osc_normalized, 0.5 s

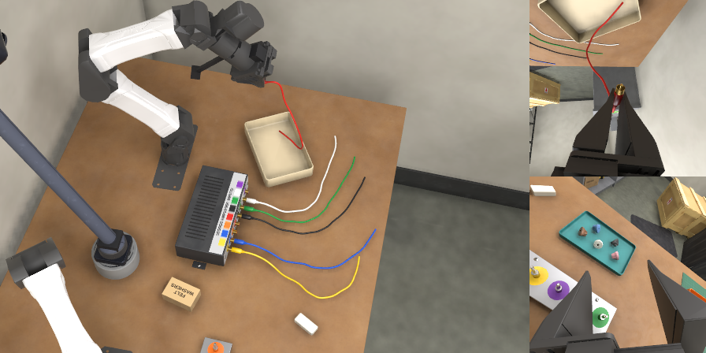R 286 -317 117, 87 17 -47, 44 -70 56, 75. L 255 375 230, 63 16 -76, 2 97 23, 10. Camera 452 -704 1520, -9 54 -84, 98 18 1

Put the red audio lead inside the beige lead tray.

[0.000, 0.000, 0.000, 0.000, 0.000, 0.000, -1.00, 0.018, 0.092, -0.402, 0.275, 0.191, -0.386, 1.00]
